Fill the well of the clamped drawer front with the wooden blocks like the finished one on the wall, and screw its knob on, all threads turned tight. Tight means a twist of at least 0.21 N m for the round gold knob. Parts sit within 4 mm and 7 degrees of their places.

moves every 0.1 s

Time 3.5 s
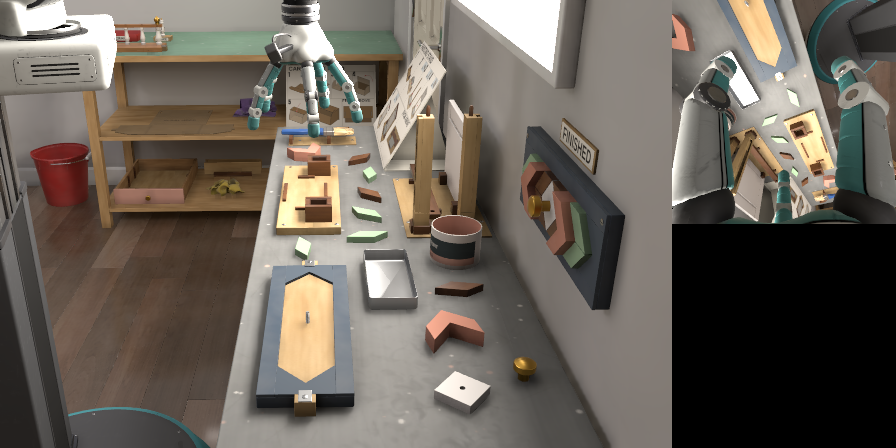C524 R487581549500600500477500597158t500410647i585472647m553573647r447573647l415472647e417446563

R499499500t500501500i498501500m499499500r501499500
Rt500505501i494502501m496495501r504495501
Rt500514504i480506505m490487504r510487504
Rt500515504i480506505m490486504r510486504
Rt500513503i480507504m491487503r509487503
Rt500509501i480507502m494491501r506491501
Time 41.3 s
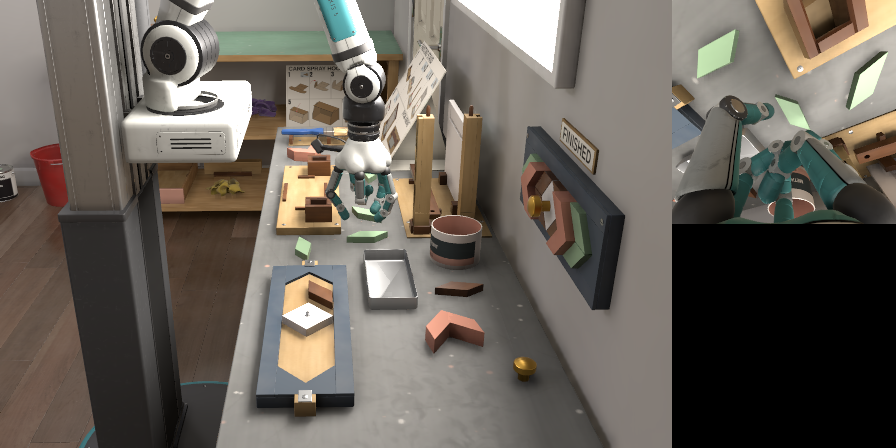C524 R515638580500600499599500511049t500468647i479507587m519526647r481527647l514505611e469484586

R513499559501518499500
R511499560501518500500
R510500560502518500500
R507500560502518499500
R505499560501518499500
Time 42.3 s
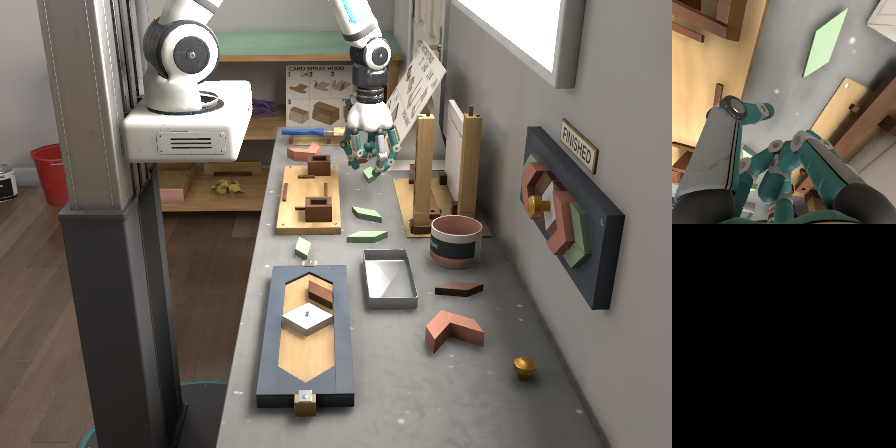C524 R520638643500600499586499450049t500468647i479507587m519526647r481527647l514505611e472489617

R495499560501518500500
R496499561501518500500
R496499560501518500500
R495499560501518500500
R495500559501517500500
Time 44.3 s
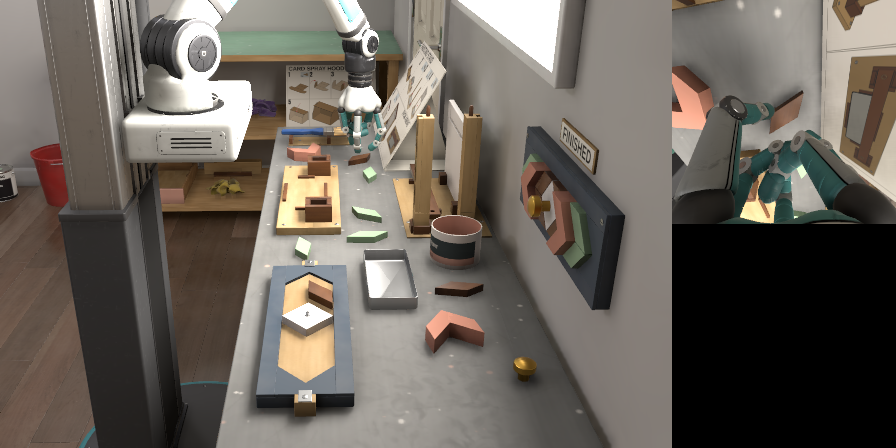C524 R516642696500600500548500412049t500468647i479507587m519526647r481527647l514505611e472503644

R499499498
hold
hold
R499504499l504501494
R499509499
R499512499
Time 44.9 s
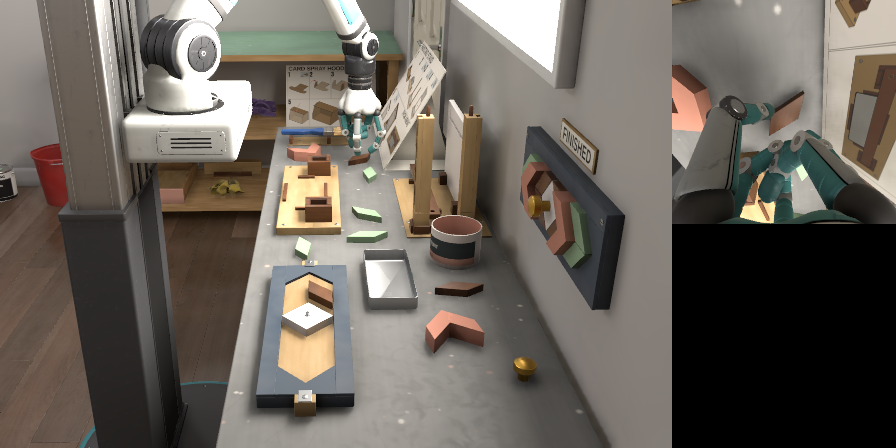C524 R516644696500600500548500412049t500468647i479507587m519526647r481527647l514505612e473504644

R499514499l504501494
R499512499
R499509499
hold
hold
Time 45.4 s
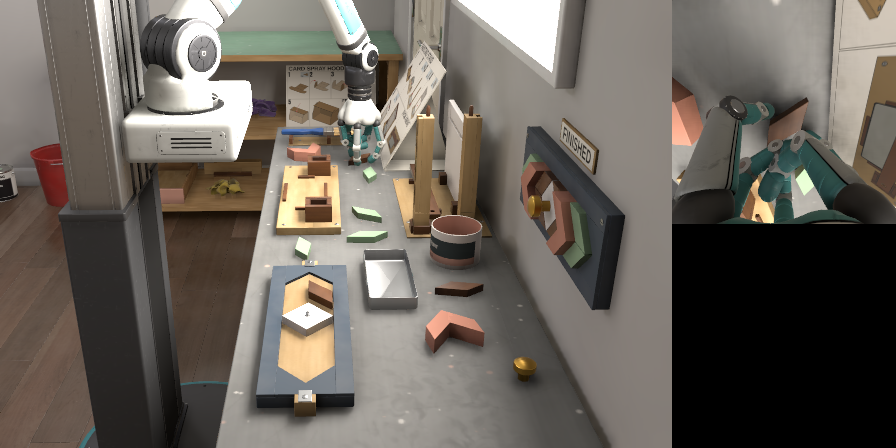C524 R516650696500600500548500412049t500468647i479507588m519526647r481527647l514505613e475508647

hold
R499499499t500503502m498497501r502497501
hold
Rt500505501
Rt500508499m498497500r502497500
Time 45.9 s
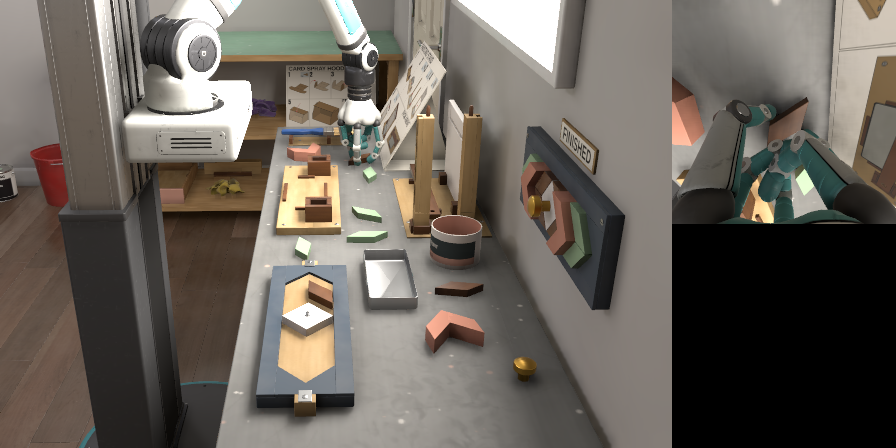C524 R516650696500600500548500412043t500471648i479507588m518524648r482524648l514505613e475508647

Rt500508498m498497500
Rt500507498m498497500r502497500
Rm497497500r502497500
Rt500502500m497496500r503497500
Rm497496499r503496499
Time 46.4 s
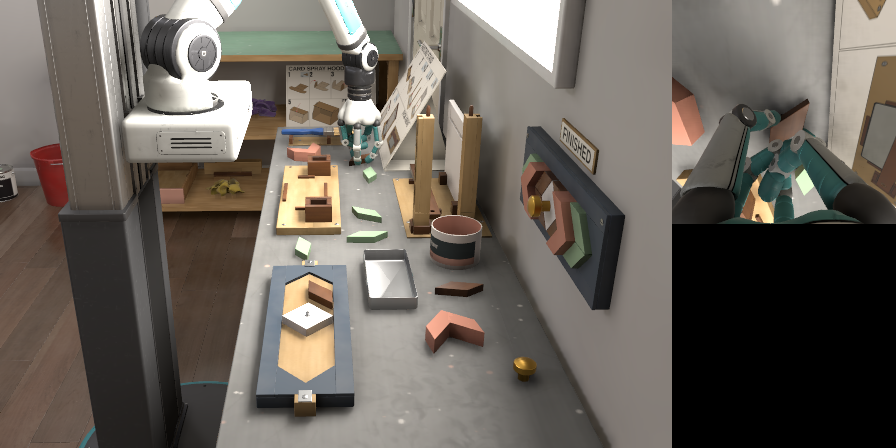C524 R516650696500600500548500412031t500479647i479507588m514520648r485521648l514505613e475508647

Rt500502499m497495498r503496499
Rt500504498m496494497r503495499
Rt500506497m496493497r502495499
R499498499i501499504m499496498r501496499l502501496
R499491499m499495498r501495498
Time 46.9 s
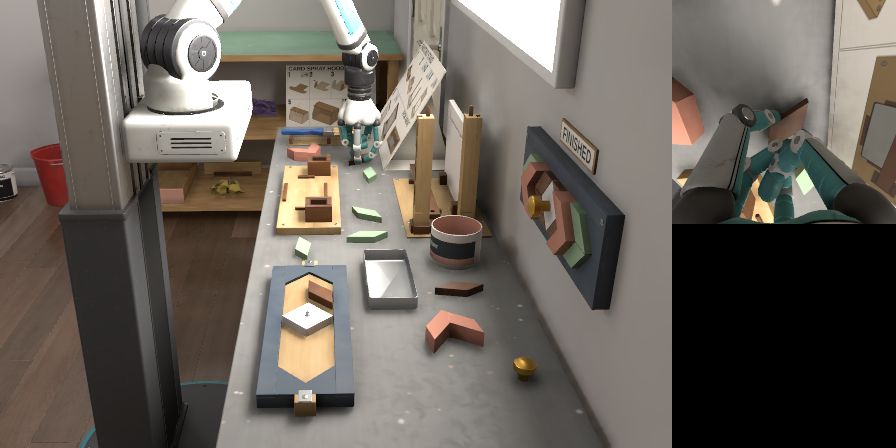C524 R516649696500600500548500412028t500479647i479507588m512518647r487519648l514505613e475508647

R499482497m500495498
R499474488t500506497l502501496
R498471476
R497479458500499500500
R497491444500498500500
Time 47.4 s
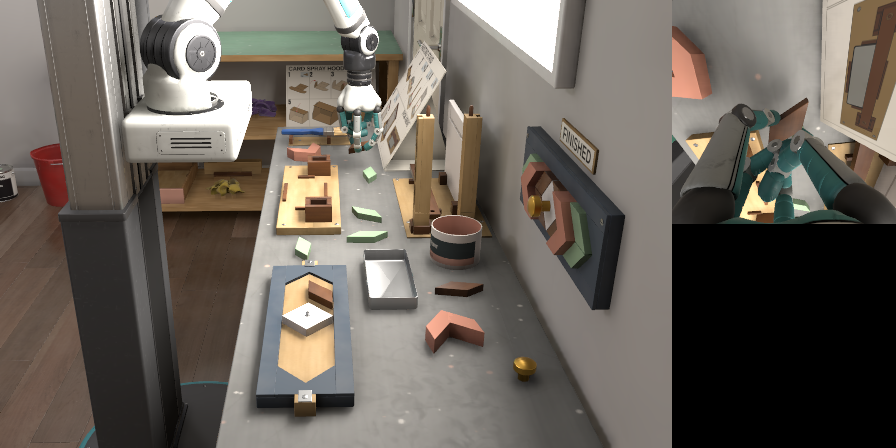C524 R515638683500600500549500413027t500479647i479507588m513517647r487518648l514505614e471497637

R497498437500498500500
R496499437499498500500
R496499437499497500500
R496499438
R496499438500498500500
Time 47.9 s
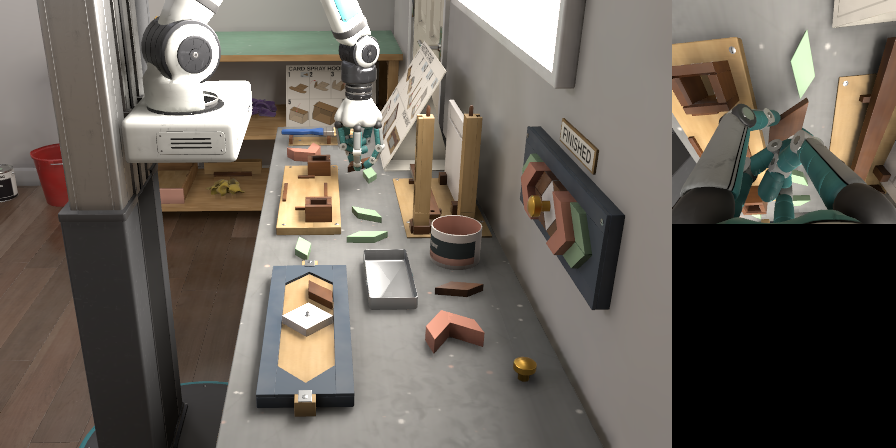C524 R514638649500600501553501415027t500479647i479507588m513517647r487518648l514505614e470489621

R496499437499498500500
R496499437499498499500
R496499437499497499500
R497499437499497500500
R497499437499498500500
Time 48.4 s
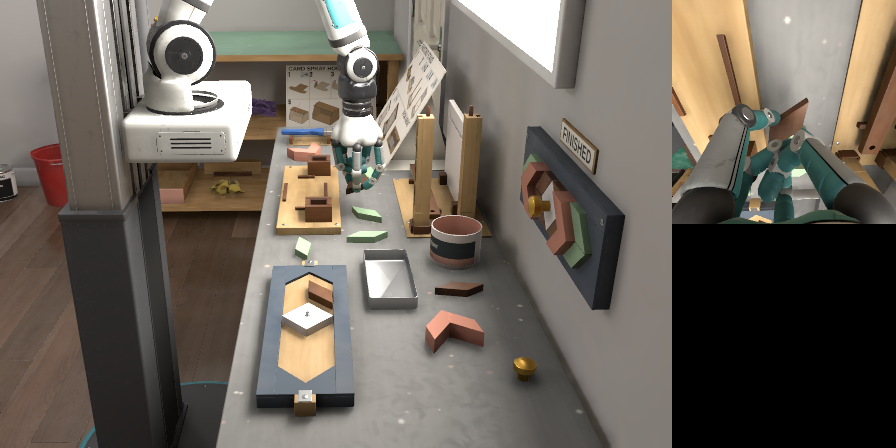C524 R512638615500600501556501417027t500479647i479507588m513517647r487518648l514505614e468484605

R497500437499498500500
R497500437499498500500
R497499437499498500500
R497499437499498500500
R497499437499498500500
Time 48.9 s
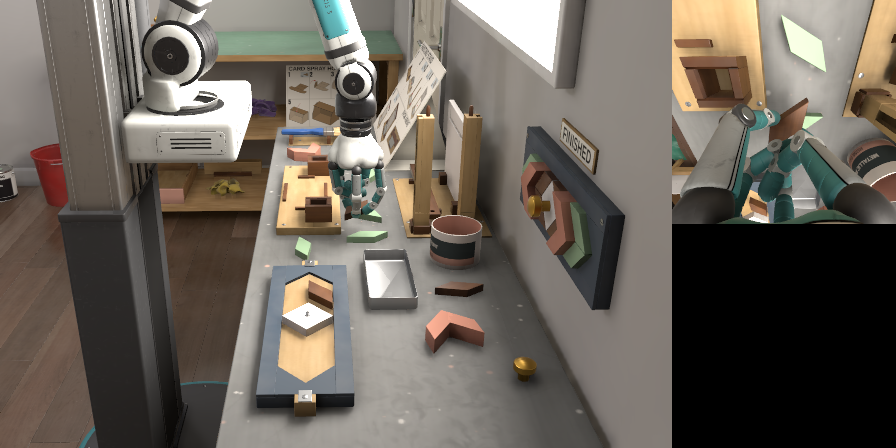C524 R511638585500600501559501420027t500479647i479507588m513517647r487518648l514505614e468483589

R497499437499498500500
R497500437499498500500
R496500436499498500500
R496499436499497500500
R495499437
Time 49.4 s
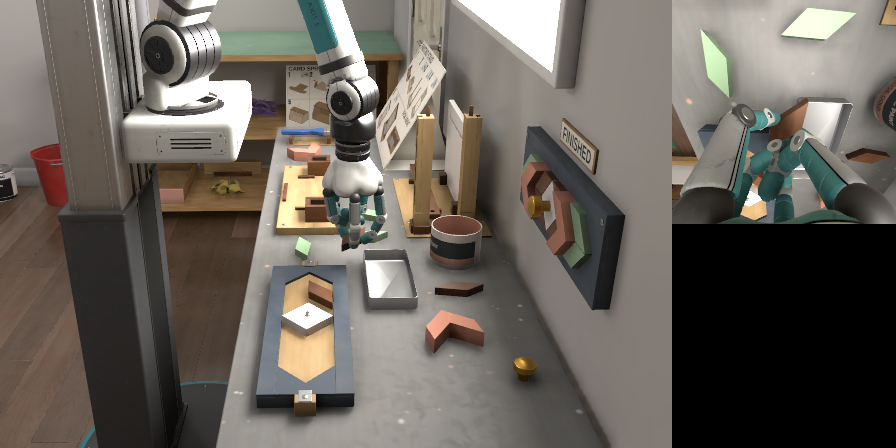C524 R508638548500600501563501423027t500479647i479507588m513517647r487518648l514505614e467485573

R494499437499498500500
R492500437499498500500
R491500437499498500500
R490499438499498501500
R489499438499497501500
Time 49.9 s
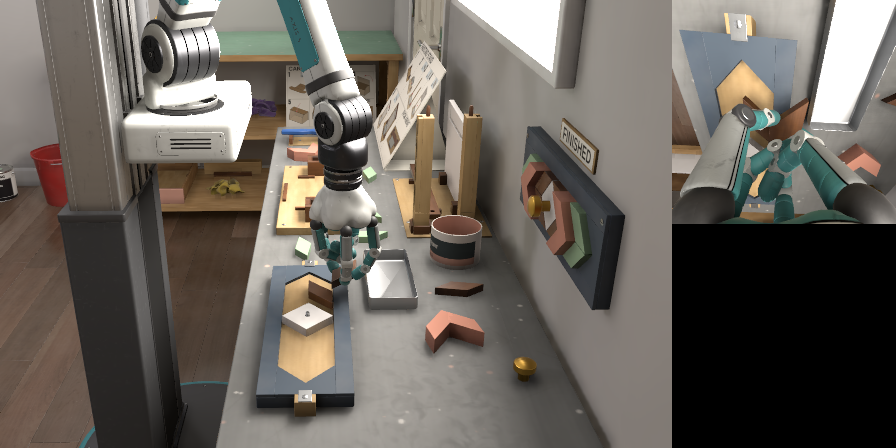C524 R503638515500600501566501425027t500479647i479507588m513517647r487518648l514505614e465490558

R487500438
R485500439499498500500
R484499441499498500500
R485499446499498500500
R487501454499498500500
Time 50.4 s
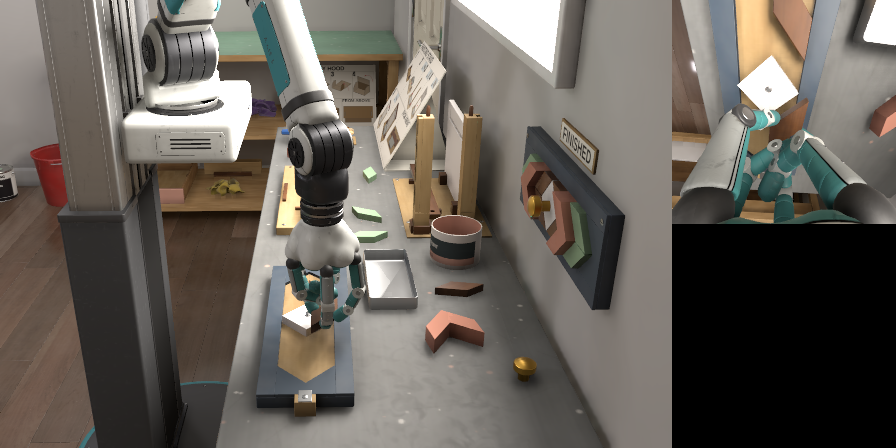C524 R495638483500600501569501428027t500479647i479507588m513517647r487518648l514505614e461498542

R492505469
R496508484
R498506495
hold
hold
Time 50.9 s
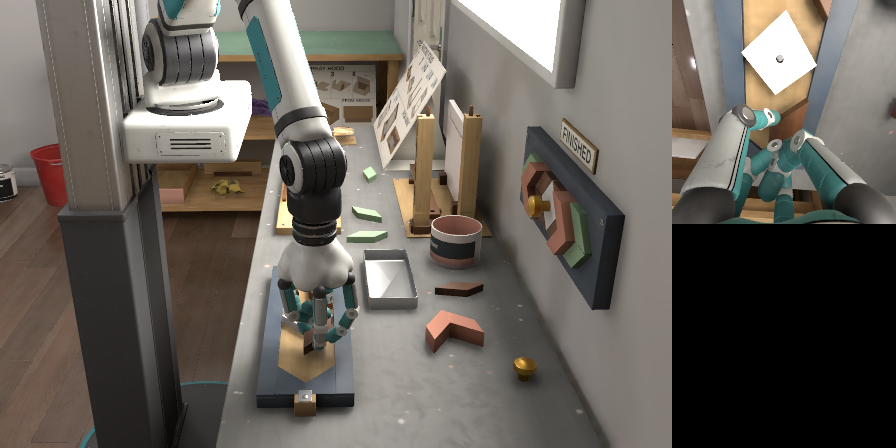C524 R494641476500600501570500428027t500479647i479507588m513517647r487518648l514505614e461503536

hold
R500499501
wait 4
R499499502
R500499503
R500499502
hold
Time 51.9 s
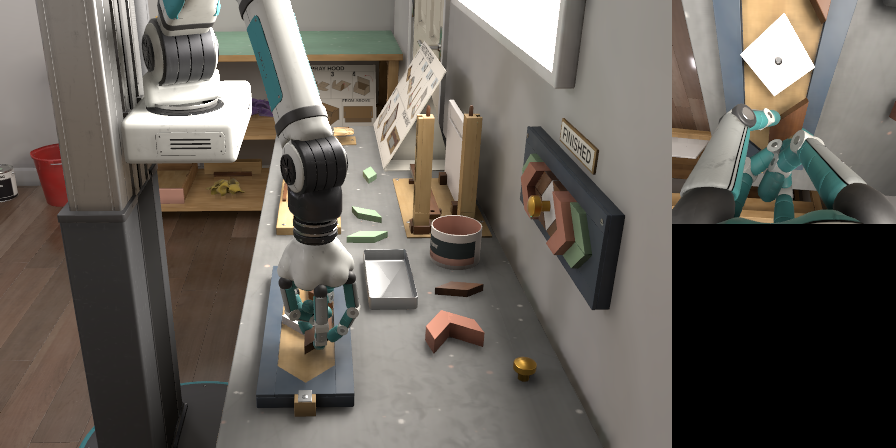C524 R494641477500600500570500428027t500479647i479507588m513517647r487518648l514505614e461503537

hold
R500500501
R501501501
R501504501
R500506501
R500506501
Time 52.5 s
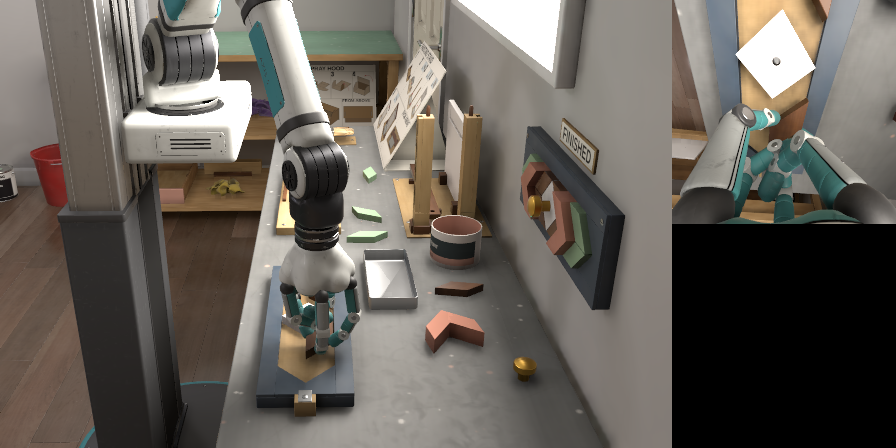C524 R494643477500600500570500428027t500479647i479507588m513517647r487518648l514505614e462504536

R500505501
R501503501
R501501501
hold
R500499501
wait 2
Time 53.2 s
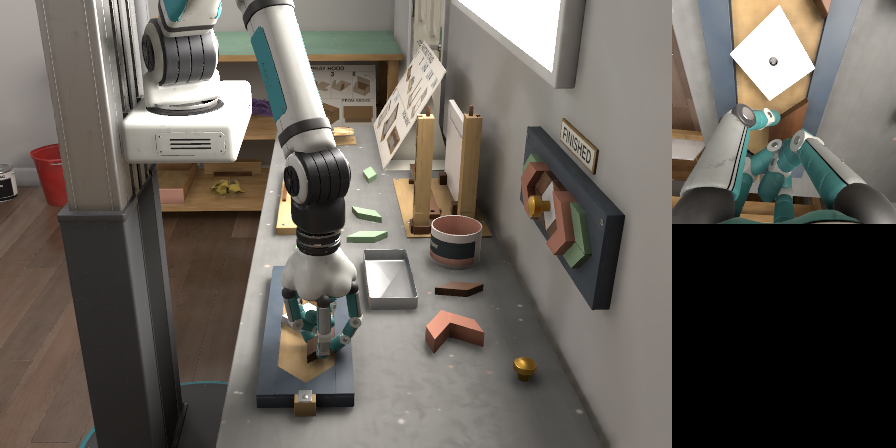C524 R495645477500600500570500428027t500478647i479507588m512517647r487518648l514505614e462505535

Rt500497500m501502500r499502500
hold
Rt500497500
Rt500497500r499502500
Rt500497500m502501500r499501500
Rr499501500
Rt500498499m502501500r499501500
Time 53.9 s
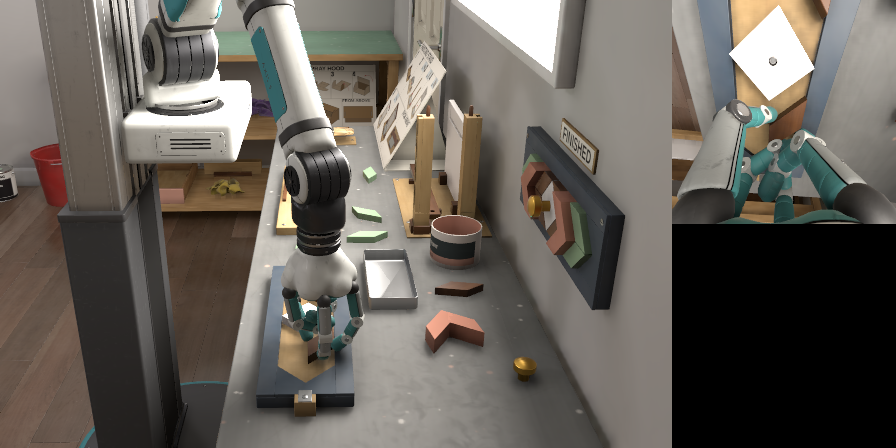C524 R495645477500600500570500428035t500472647i479507588m514519646r485521648l514505614e462505535

Rm501502500r499501500
Rt500499499r499502500
Rt500498499m501502500
Rt500497500r499501500
Rt500496500m501502500r499501500
R499498501t500488501i501500505m507510500r493509500l507502485
R499491501m507510501r493509501
R500482502500499500500m507509500r494508500
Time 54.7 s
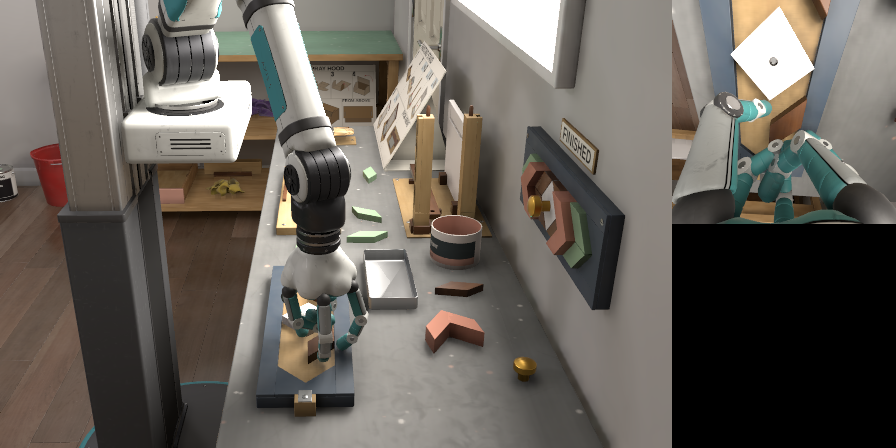C524 R495644477500600500570500428056t500461646i478507588m520527646r480528648l514505612e462504536

R501473511500496500500l506502486
R503470523500492500500t500500501i502499506m502503500r498502499
R505479540500486500500t500501500
R507491554500481500500r499501499l506501486
R508498562500479500500
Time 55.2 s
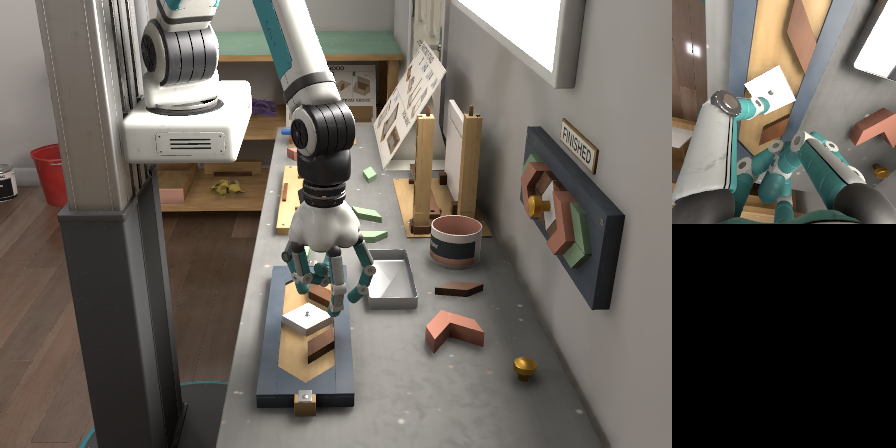C524 R497633493500600500583500444064t500459647i479507587m524532646r477532647l514505611e460493548

R508499563500478500500
R508499562500478500500
R508499561501478500500
R508499561501478500500
R509499561501479500500
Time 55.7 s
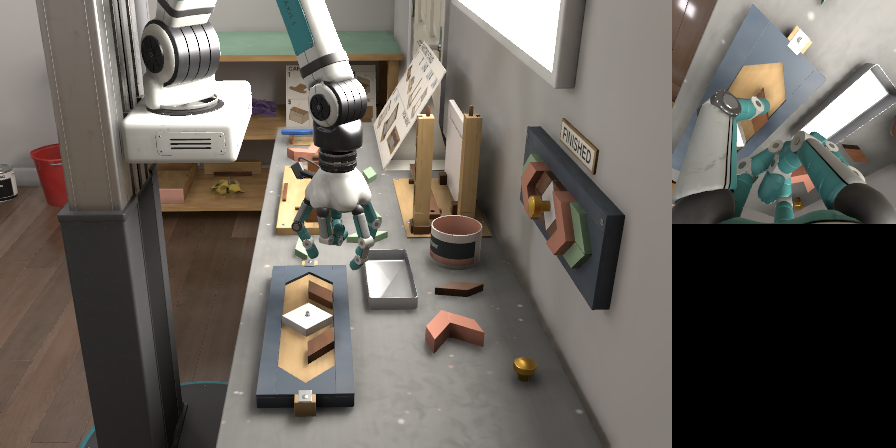C524 R502633523500600499598500478065t500460646i479507587m524532647r476533647l514505611e461485565

R509499561501479500500
R508500561501478500500
R508500561501478499500
R509499561501478499500
R509499561501478500500
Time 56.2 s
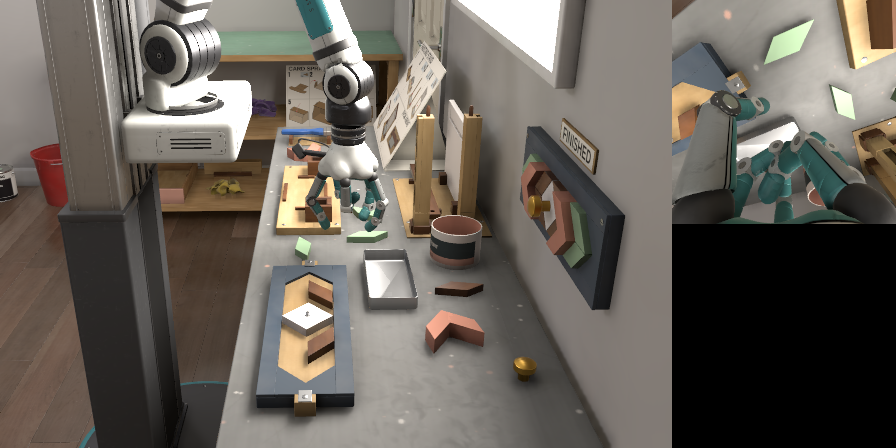C524 R507633559500600499597500523065t500460646i479507587m524532647r476533647l514505611e461481580

R509500562501479500500
R509500561501479500500
R508499561501478500500
R507499561501478500500
R506499561501478500500
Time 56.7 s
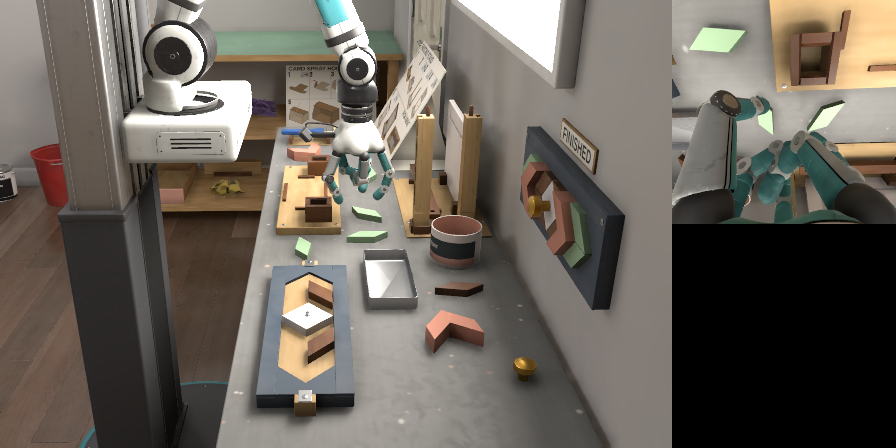C524 R511633593500600499580501560065t500460646i479507587m524532647r476533647l514505611e463481594

R505499562501478500500
R504500562502478500500
R503500562502479500500
R502499561501479500500
R500499562501478500500
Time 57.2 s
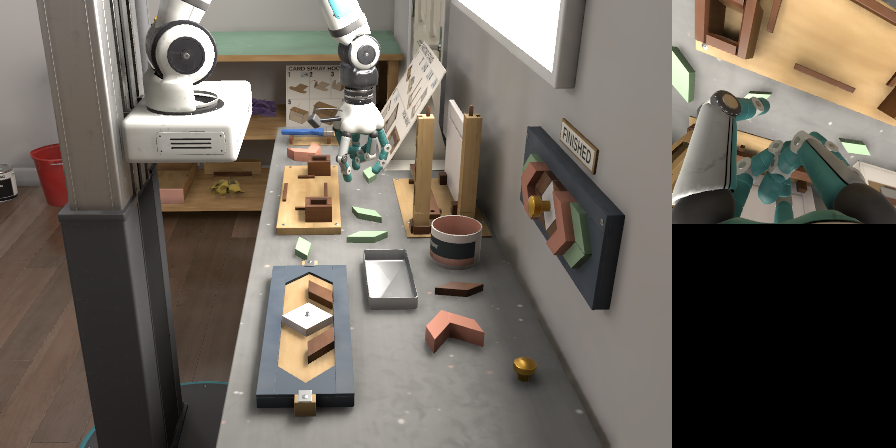C524 R513633626500600499550501587065t500460646i479507587m524532647r476533647l514505611e464483608

R498499562502478500500
R496499561502478500500
R495499561501478500500
R495499562501479500500
R495499562501479500500
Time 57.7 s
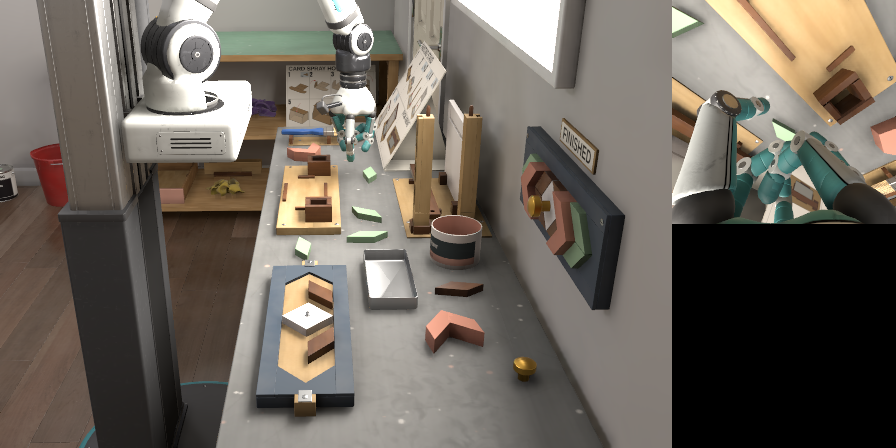C524 R511633660500600499511501599065t500460646i479507587m524532647r476533647l514505611e465487623

R494499562501478500500
R494499561501478500500
R493499561501478500500
R493499561501479500500
R493499560501479500500
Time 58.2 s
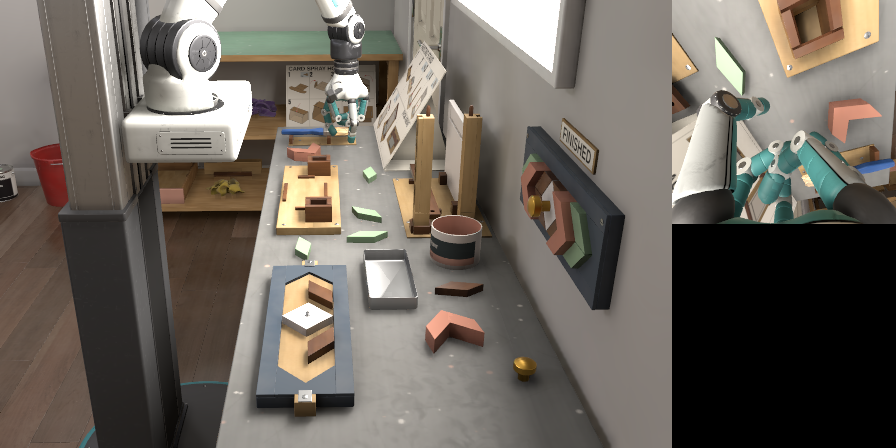C524 R508633690501600499474501596065t500460646i479507587m524532647r476533647l514505611e465495639

R493499560501478500500
R493499560501478500500
R493499560500479500500
R493499560500479500500
R493499560501478500500
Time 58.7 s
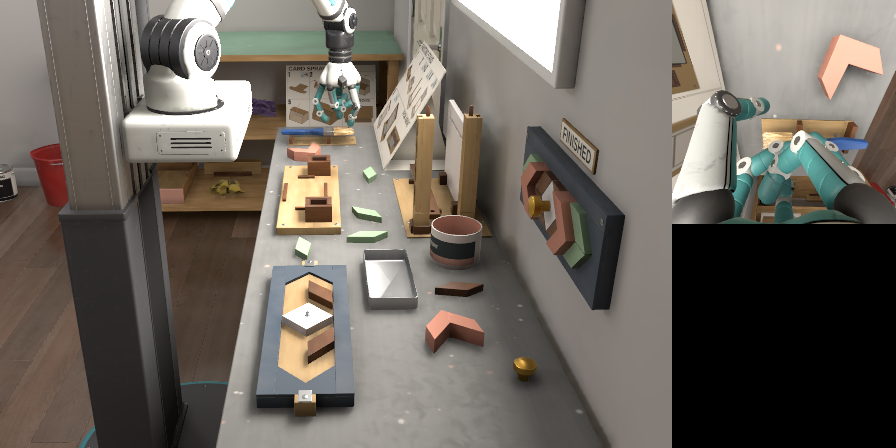C524 R504633727500600499435501576065t500460646i479507587m524532647r476533647l514505611e464509655

R494500560501478500500
R494501558501479500500
R494509550501482500500
R495516540501486500500
R497518523501492500500
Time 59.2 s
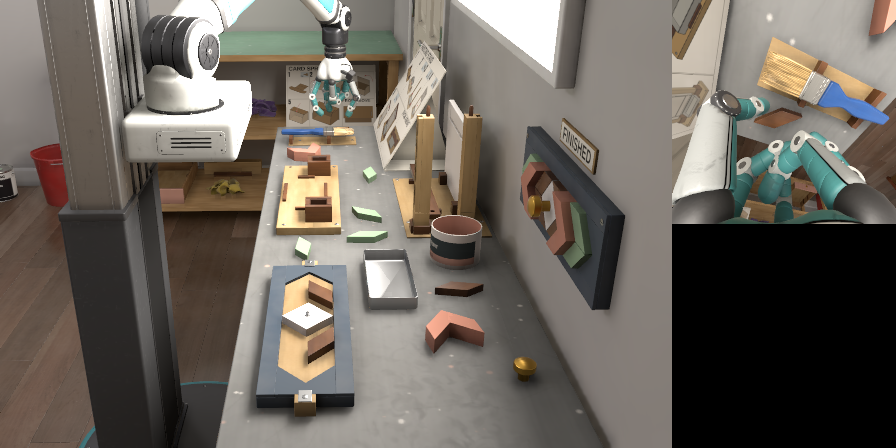C524 R502636754500600499413501550065t500460646i479507587m524532647r476533647l514505611e464533670

R499515508
R500508500
R499502499
R499500499501500500500
R499499499
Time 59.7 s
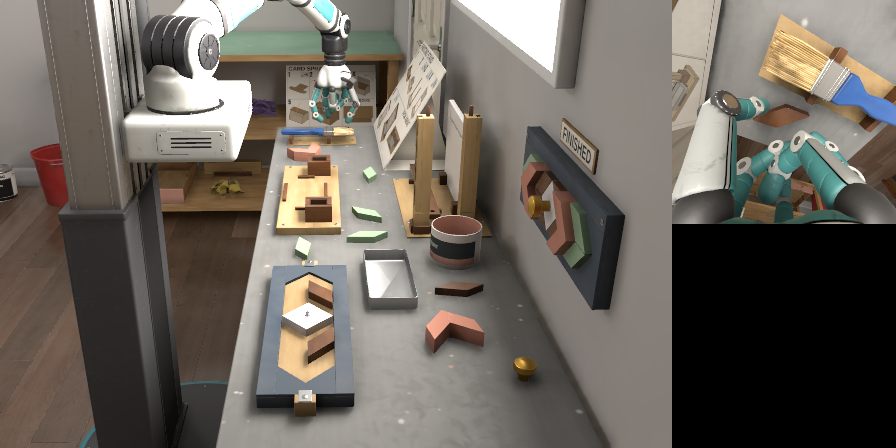C524 R501642758500600500411500546065t500460646i479507587m524532647r476533647l514505611e464538672

hold
hold
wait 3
R499499497
hold
R499498498
